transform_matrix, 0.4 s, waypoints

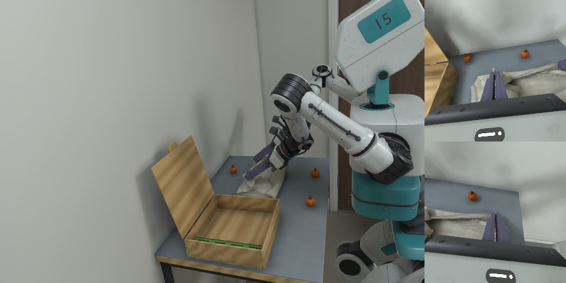R 535 -144 34, 78 5 -63, 6 -100 0, 5. L 501 70 56, 80 5 -60, 6 -100 -1, 4. Base. Camera 120 1075 609, 43 -83 -34, -90 -41 -14
right matrix: 0.627 0.059 0.777 0.535 0.033 -0.998 0.049 -0.144 0.778 -0.005 -0.628 0.034; gripper: 0.005
left matrix: 0.599 0.057 0.799 0.501 0.027 -0.998 0.051 0.070 0.801 -0.009 -0.599 0.056; gripper: 0.004
base: 0.000 0.000 0.000

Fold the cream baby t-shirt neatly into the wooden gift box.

right matrix: 0.560 0.061 0.826 0.530 0.029 -0.998 0.054 -0.143 0.828 -0.006 -0.561 0.032; gripper: 0.007
left matrix: 0.537 0.058 0.842 0.489 0.024 -0.998 0.053 0.070 0.843 -0.008 -0.538 0.041; gripper: 0.000
